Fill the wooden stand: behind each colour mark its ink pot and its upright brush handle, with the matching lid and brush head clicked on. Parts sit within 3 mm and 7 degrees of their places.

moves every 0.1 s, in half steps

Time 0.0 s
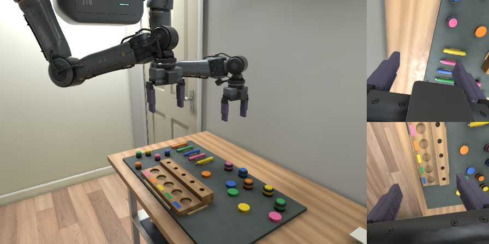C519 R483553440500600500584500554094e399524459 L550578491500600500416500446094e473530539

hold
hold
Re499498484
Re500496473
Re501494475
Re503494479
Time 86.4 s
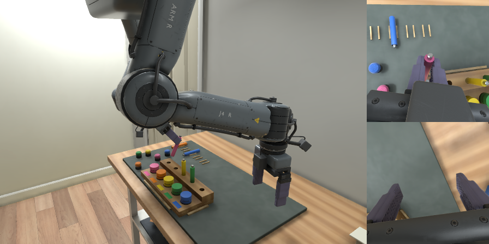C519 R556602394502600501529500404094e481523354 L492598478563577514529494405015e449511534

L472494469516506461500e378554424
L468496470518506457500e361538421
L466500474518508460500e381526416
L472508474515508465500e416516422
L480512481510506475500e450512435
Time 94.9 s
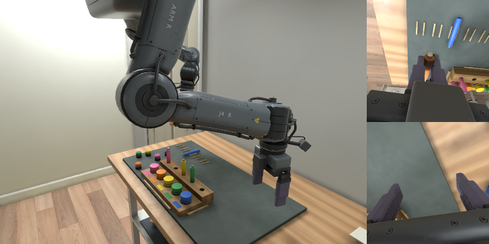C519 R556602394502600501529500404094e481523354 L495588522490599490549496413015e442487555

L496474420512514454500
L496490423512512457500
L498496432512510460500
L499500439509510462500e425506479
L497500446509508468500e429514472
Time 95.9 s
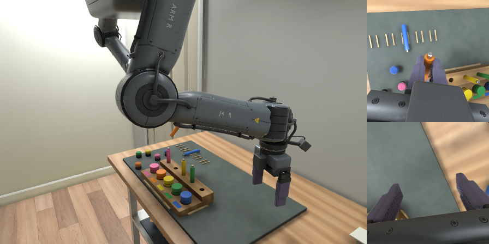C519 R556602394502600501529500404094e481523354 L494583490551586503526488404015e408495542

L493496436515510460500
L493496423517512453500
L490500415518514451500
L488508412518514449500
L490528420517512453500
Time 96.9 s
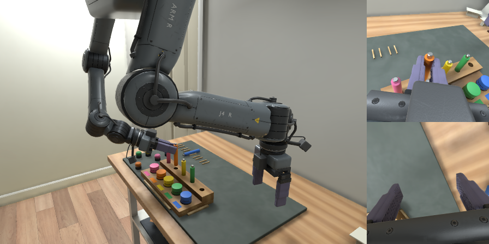C519 R556602394502600501529500404094e481523354 L490598457594534503503500400015e408520503

hold
hold
hold
L500502500
L499506501
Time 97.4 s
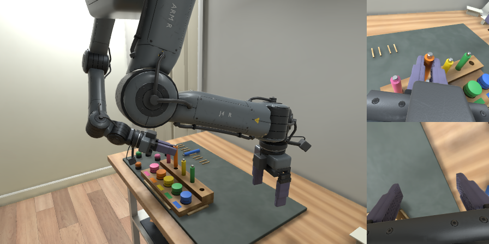C519 R556602394502600501529500404094e481523354 L489599457594534503503500400015e408521502

L499510501
L499512501
L500512500
L499510499
L500512500
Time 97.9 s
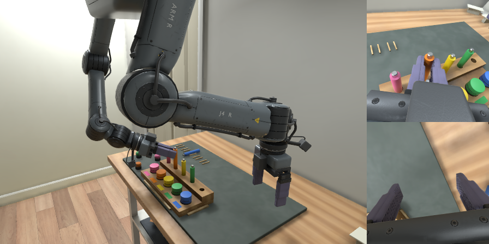C519 R556602394502600501529500404094e481523354 L489602457594534503503500400015e409521500

L500512500
L500510500
L500510500
L500512500
L500512500
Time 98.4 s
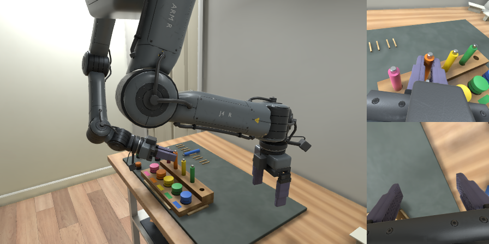C519 R556602394502600501529500404094e481523354 L489605457594534503503500400015e410522498

L499510501
L500510500
L500512500
L500508500501500501500
hold
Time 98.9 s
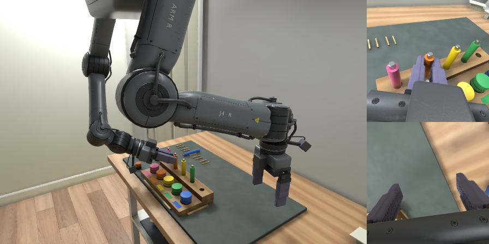C519 R556602394502600501529500404094e481523354 L489607457594535503503501400015e410523495

hold
L499502501500500500515
hold
hold
hold
hold
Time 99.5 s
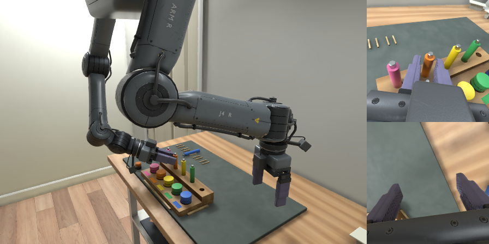C519 R556602394502600501529500404094e481523354 L489608457594534503503501400030e410523495

hold
L501492501
L501466501
L501440501503502500500
L504426510515510505500e489474574
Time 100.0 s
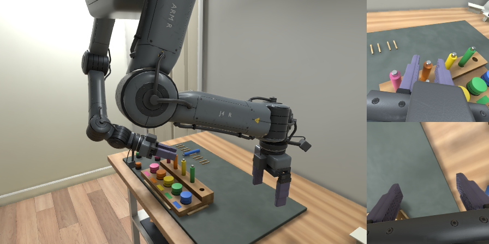C519 R556602394502600501529500404094e481523354 L489600457594535503503502400030e408521501

L506430519529518509500e495470588
L507456526538524512500e503472578
L507482526542528514503
L510496529545530514500
L510502529545530514500
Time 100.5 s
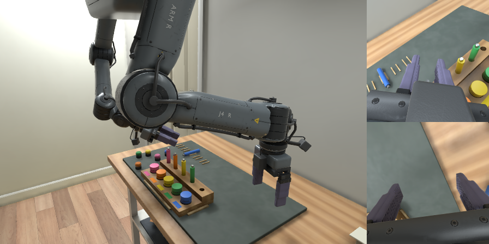C519 R556602394502600501529500404094e481523354 L491590464589546496478536409030e409513521

L507504529545530514500
L507506529545530514500
L508504530545528514500
L508502530545528514500
L507504532544528516500e520482531
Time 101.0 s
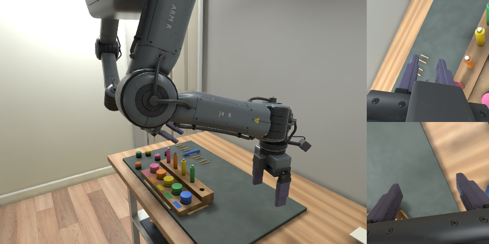C519 R556602394502600501529500404094e481523354 L494591472581559495450564442033e413508531

L508504533544528516500e523484528
L508504533545530514500
L507504532545530514500
L508502533545528514500
L508502533545528514500
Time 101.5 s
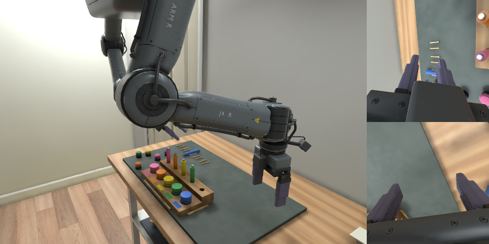C519 R556602394502600501529500404094e481523354 L496592481571570502430571489033e418504537

L507502534544528516500
L508502536544528516500
L510502534545530514500
L508500533545530514500e522504504
L508500533545528514500e524506503
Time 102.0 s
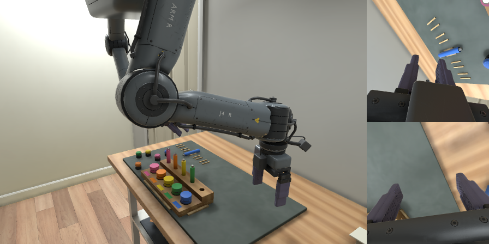C519 R556602394502600501529500404094e481523354 L498593491563576515425554538033e422504539

L510500534545528514500e523508498
L508500533546528515500
L510504534546528515500
L510518534545528514500
L508538533542528514500
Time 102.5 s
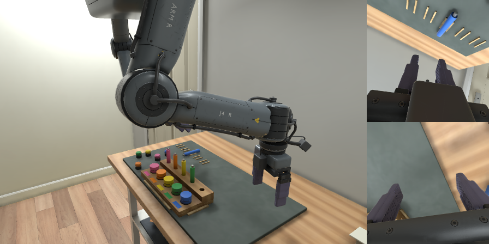C519 R556602394502600501529500404094e481523354 L501594501560574532436520574033e428507538

L507570526535522512500
L506590519524514508500
L502584509512508505500e526530466
L500562503
L500532500
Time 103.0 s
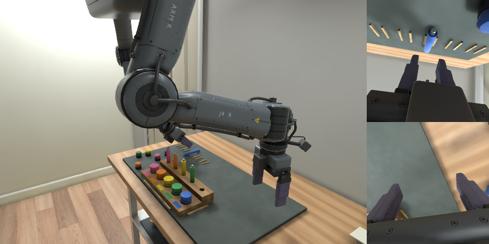C519 R556602394502600501529500404094e481523354 L502613505559571539446500584033e435515529

L499510499
hold
hold
L501518499
L503538500500502500500
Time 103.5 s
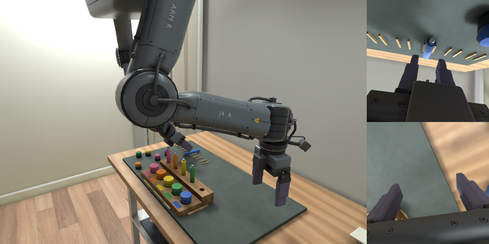C519 R556602394502600501529500404094e481523354 L502619505559571538446500584033e435516528

L503540497
L501532499500500500467
L499518499
hold
hold
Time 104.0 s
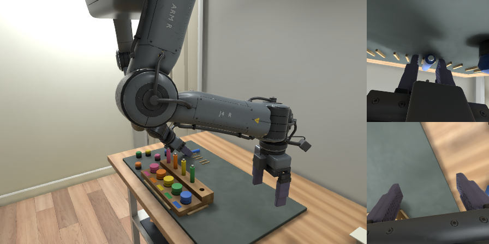C519 R556602394502600501529500404094e481523354 L502624505560571538446500584033e436519523

hold
hold
hold
hold
L501496499
L501468499
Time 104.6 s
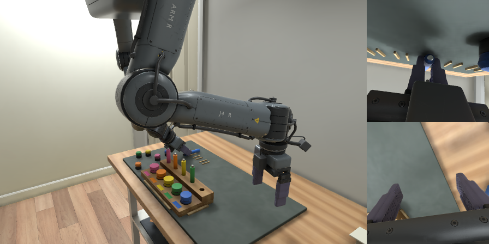C519 R556602394502600501529500404094e481523354 L502623504559571538446500584015e436519524

L501438501
L500412503
L500396500
L500392497499496499500e491468541
L502394493494492497500
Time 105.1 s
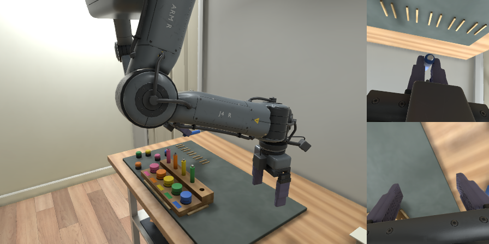C519 R556602394502600501529500404094e481523354 L502597504559571538445502583015e433510535

L504406478486484494500e480490507
L503422462476474492500e461510481
L504456448468466488500e451526455
L506486444464462487500e451536437
L506500441461460487500e462534437
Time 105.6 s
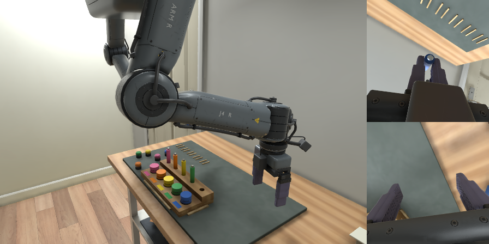C519 R556602394502600501529500404094e481523354 L503583492555576534425528560015e423513528

L506502441461460487500e481528449
L506502441461462487500
L506502441462462488500
L506500441462462488500
L506500441462462488500
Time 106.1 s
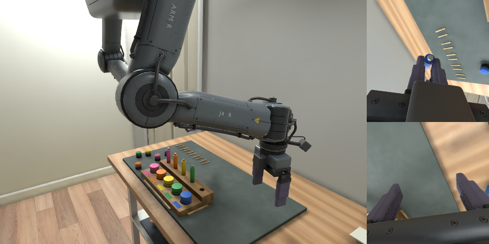C519 R556602394502600501529500404094e481523354 L505583475553581524415552514015e420520516

L506500441462462488500
L507500439461462487500
L507502439461460487500
L506500441461460487500
L507498439461462487500e493508466
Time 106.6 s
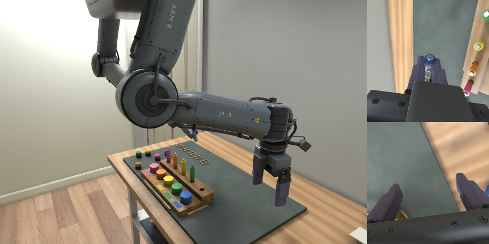C519 R556602394502600501529500404094e481523354 L507584458556582515427557462015e417523504

L507500442462462488500e496508466
L507500442462462488500
L507498442461462487500
L506498441460462488500
L509498441460462488500
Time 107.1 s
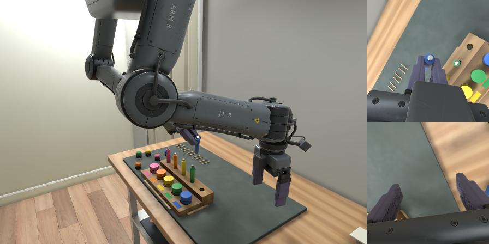C519 R556602394502600501529500404094e481523354 L509583442561579506455541421015e414525494

L509498441462460488500
L507498442462460488500
L507500442461462487500
L507506445462464488500
L507534451467466490500
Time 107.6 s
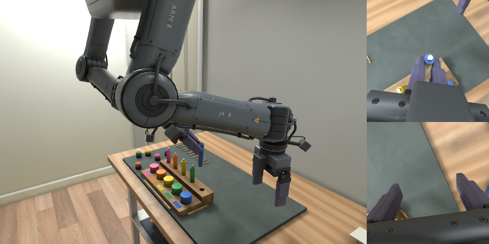C519 R556602394502600501529500404094e481523354 L511585426568573502492511401015e412525479

L506564459472472490500e515502463
L504574475483484493500e521504478
L500564492493494498500e519506488
L499536499
hold
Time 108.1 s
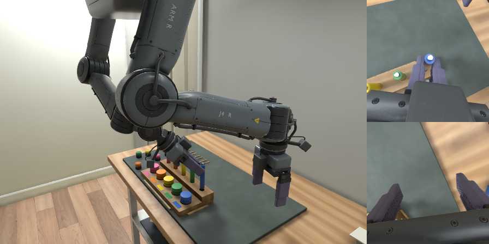C519 R556602394502600501529500404094e481523354 L511600421571571502503500400015e415526473

L500500500
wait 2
L500504500
L497506500
L497508500
L499510499
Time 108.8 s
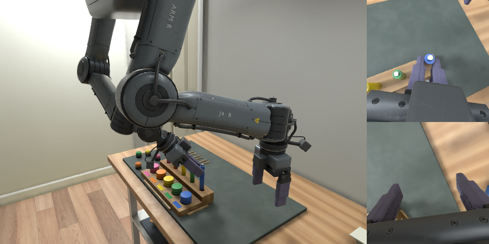C519 R556602394502600501529500404094e481523354 L511601421571571502503500400015e416526473

L501510499
L500512500
L499512501
L500510500
L500510500499500501500
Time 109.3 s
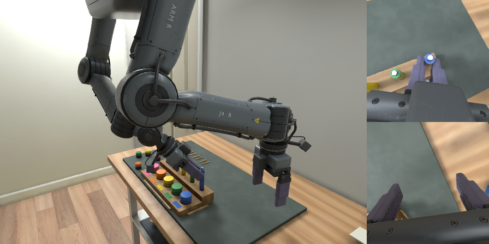C519 R556602394502600501529500404094e481523354 L511604421571571502503500400015e417526472

L500512500
L499512501
L500510500
L500512500
L500510500
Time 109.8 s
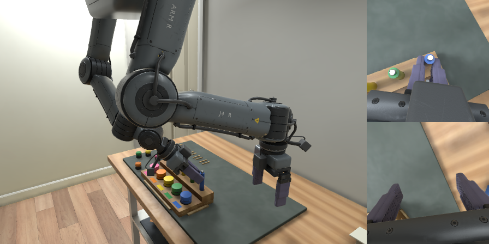C519 R556602394502600501529500404094e481523354 L511607421571571502503500400015e418526471

L500506500
hold
hold
L499500499500500500515
hold
hold
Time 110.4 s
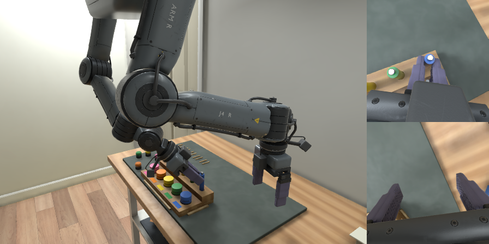C519 R556602394502600501529500404094e481523354 L511608421571571502503500400019e418526471

hold
L500498500
L501474501
L501444501
L494424514500498503500
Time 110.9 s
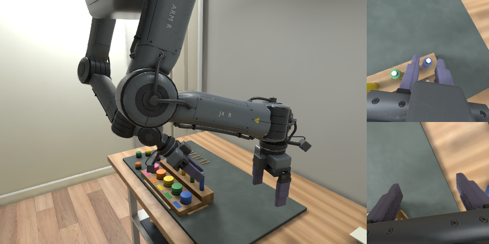C519 R556602394502600501529500404094e481523354 L511602421570571502503500400030e416526472

L487418530498496507511e467490532
L476444560498494515500e466490546
L467482589497494524500e466488558
L461502603497492527500e467486565
L461504603496490525500
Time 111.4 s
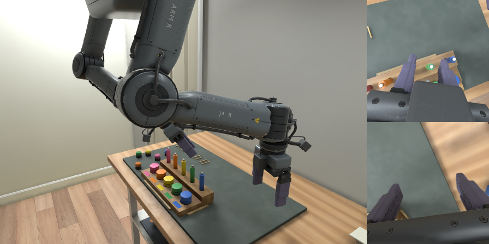C519 R556602394502600501529500404094e481523354 L504590440557582504509498400041e406522486

L461504600494490527500
L459504601496492528500
L458504603496492528500
L458504600494490527500
L461502591496492525500
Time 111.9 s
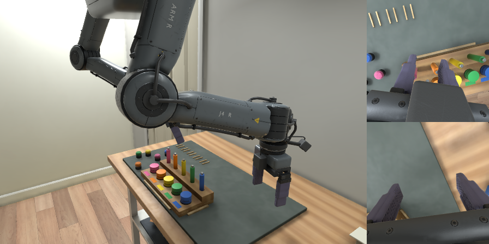C519 R556602394502600501529500404094e481523354 L493591468534594503518497402041e397515503

L467502583496494522500
L469502579496494522500
L466502579496494522500
L466502582497494521500
L463516584497492524500
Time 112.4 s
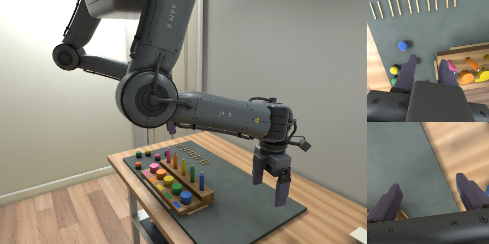C519 R556602394502600501529500404094e481523354 L483592491513599502525498403041e390513483

L466534582496492522500
L477564555498496515500
L490588531500500508500
L493588519501500504500
L501572507
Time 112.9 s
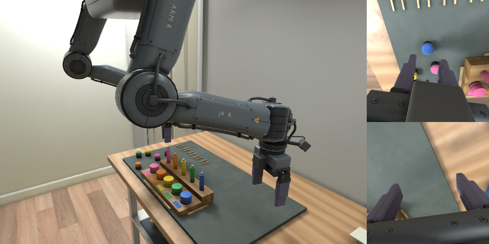C519 R556602394502600501529500404094e481523354 L477608504500600500529500404041e400519481

L501542501
hold
L500500500
hold
L500502500
L503520500
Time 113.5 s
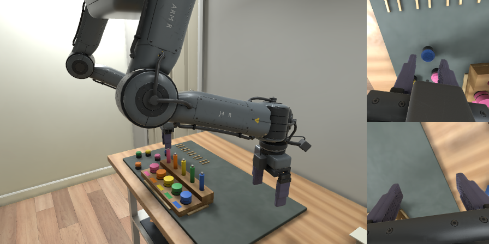C519 R556602394502600501529500404094e481523354 L477615504500600500529500404041e401520484

L503542500
L501548499
L500542500
L500526500
hold
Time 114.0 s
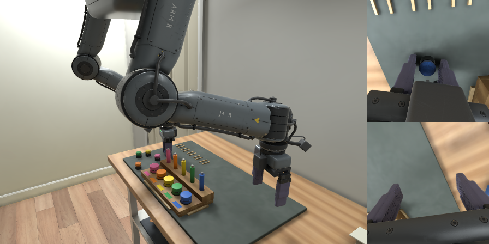C519 R556602394502600501529500404094e481523354 L478626504500600500529500404041e405522488

hold
L499500499500500500460
hold
hold
hold
hold
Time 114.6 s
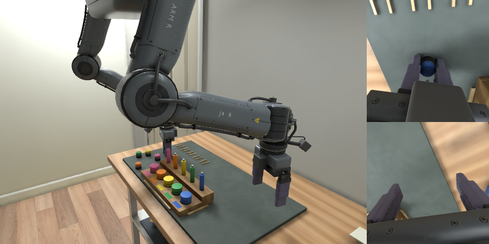C519 R556602394502600501529500404094e481523354 L478626504500600500529500404027e405522488

hold
L500498500
L501476499
L502446496
L506424486
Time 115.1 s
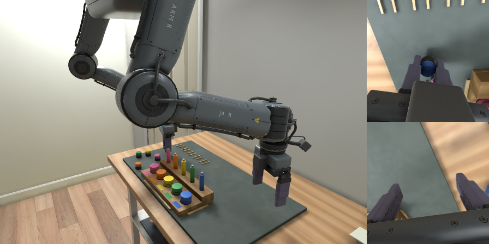C519 R556602394502600501529500404094e481523354 L478618503500600500529500404026e402521486

L513412472
L521418452
L529432434
L537454418
L540474410
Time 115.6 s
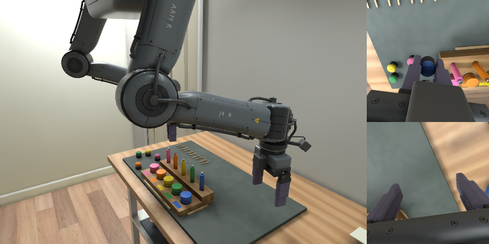C519 R556602394502600501529500404094e481523354 L485600486500600500529500404026e399519482

L542484406
L540488404
L539488403
L539486403
L541486402
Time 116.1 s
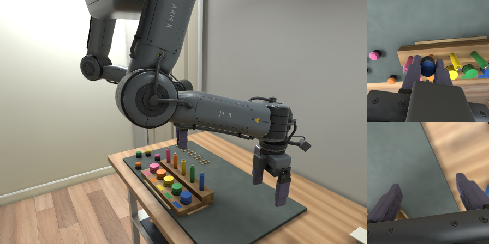C519 R556602394502600501529500404094e481523354 L496596460500600501529501404026e412524493

L542486403
L540486404
L540486404
L540488404
L542488406
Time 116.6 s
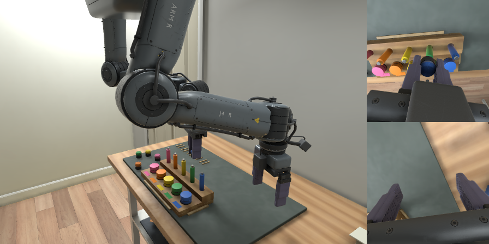C519 R556602394502600501529500404094e481523354 L506593435500600501529500404026e433529487

L534494418
L526502436
L515504465
hold
L500500500
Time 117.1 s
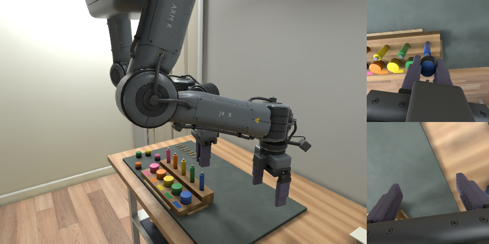C519 R556602394502600501529500404094e481523354 L512593421500600500529500404026e443530480

hold
L500502500
L499516501
L498534504
L500536503
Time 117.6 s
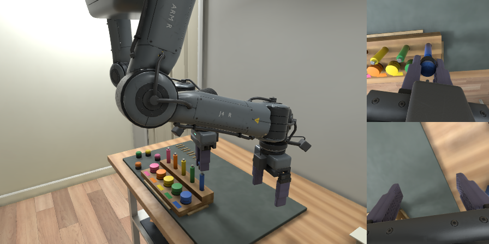C519 R556602394502600501529500404094e481523354 L512596422500600500529500404026e443530480

L501530501
L500524503
L497520503
L493530504
L490538507
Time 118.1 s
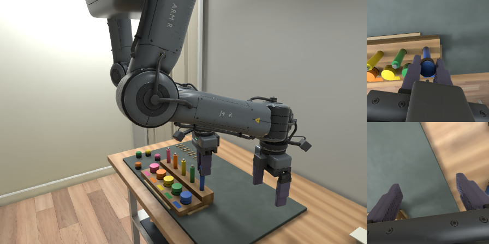C519 R556602394502600501529500404094e481523354 L513601421501600499529499404027e444530479

L487538512
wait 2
L487528506
hold
L485532508
L485538508
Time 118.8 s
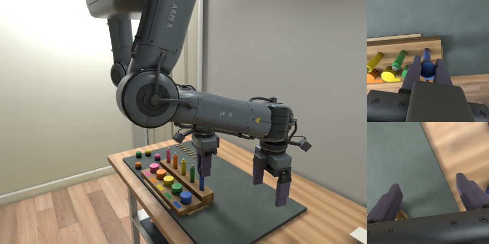C519 R556602394502600501529500404094e481523354 L513602422501600499529499404026e444530479

L484540509
hold
hold
L491520505501500501500
L499504501501500499500
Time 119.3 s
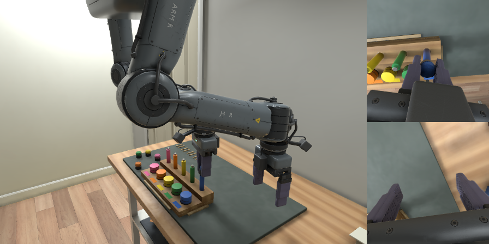C519 R556602394502600501529500404094e481523354 L513602422502600499529499404026e444530479

L501500499503500489500
L503500500508500479500
L500500500510500472500
L499500501510500472500
L499502501510500475500
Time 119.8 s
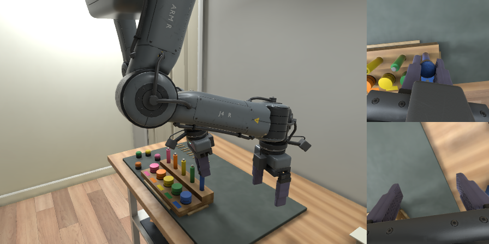C519 R556602394502600501529500404094e481523354 L513601421519598505529500404026e452529491

L500502503508500479500e560482537
L500502503505502488500
hold
L497504500500500500500
hold
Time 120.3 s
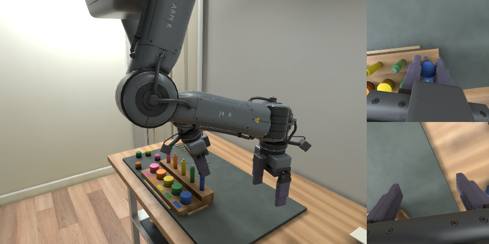C519 R556602394502600501529500404094e481523354 L513601422531595510528500404026e461526496

hold
L497510503
L496516504
L494522505501500501500
L492526510
L492528510503500503500
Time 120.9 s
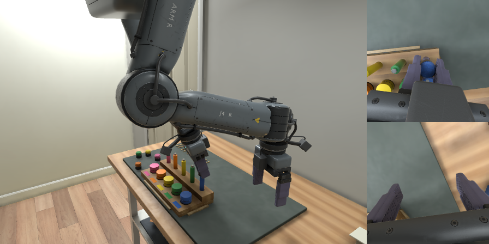C519 R556602394502600501529500404094e481523354 L513602422531594509529500404026e461526496

L492530510
L490532509
hold
hold
L494516505
